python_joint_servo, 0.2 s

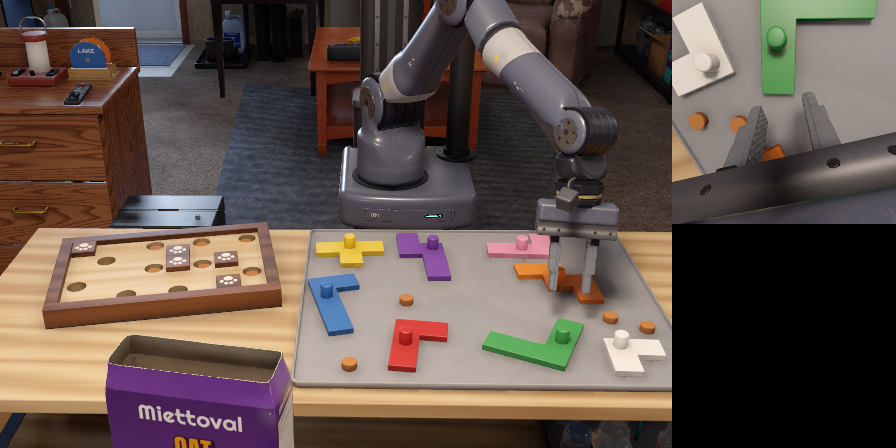R joints -27 51 58 -11 59 40, 628 253 932, 26 -4 -96, -14 -99 0, 36. Torso joints 480. Base. Camera 1685 -47 1548, -90 -4 -44, -4 100 -1
arm.servo_j([-0.474, 0.890, 1.017, -0.184, 1.023, 0.696])
arm.gripper.move(0.036)
torso.move(0.480)
base.move(0.000, 0.000, 0.000)

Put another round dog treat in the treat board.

arm.servo_j([-0.549, 0.979, 0.856, -0.189, 1.069, 0.672])
